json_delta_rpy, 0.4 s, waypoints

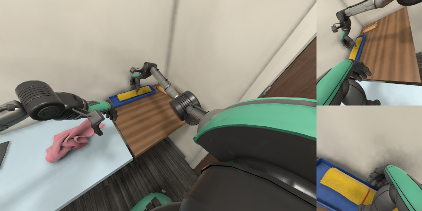R 701 -383 870, 3 21 -98, 100 -6 2, 54, tips 15 11 125, 21 82 125, 4 80 125, -13 83 122, -28 84 109. L 421 -95 959, -1 1 -100, -51 86 1, 60, tips 15 -9 124, 21 -84 126, 4 -84 125, -12 -84 122, -28 -87 109. Base. Head -41 37. Camera 119 -57 1303, 52 -53 -67, -65 -75 8

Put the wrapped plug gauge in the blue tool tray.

{"right": {"position": {"x": 3.3, "y": -0.6, "z": -29.9}, "rotation": {"roll": 0.0, "pitch": 0.1, "yaw": 0.0}, "grip": 0.59, "thumb": {"thumb_x": 0.1, "thumb_y": 0.0, "thumb_z": 0.0}, "index": {"index_x": 0.0, "index_y": 0.2, "index_z": 0.0}, "middle": {"middle_x": -0.1, "middle_y": 6.8, "middle_z": -0.4}, "ring": {"ring_x": 0.0, "ring_y": -0.1, "ring_z": 0.0}, "little": {"little_x": -0.1, "little_y": 0.1, "little_z": 0.0}}, "left": {"position": {"x": 0.5, "y": 0.1, "z": -0.3}, "thumb": {"thumb_x": 0.1, "thumb_y": 0.2, "thumb_z": 0.0}, "index": {"index_x": 0.0, "index_y": -0.2, "index_z": 0.0}, "middle": {"middle_x": 0.0, "middle_y": -0.4, "middle_z": 0.0}, "ring": {"ring_x": 0.0, "ring_y": -0.2, "ring_z": 0.0}, "little": {"little_x": 0.0, "little_y": 0.1, "little_z": 0.0}}}
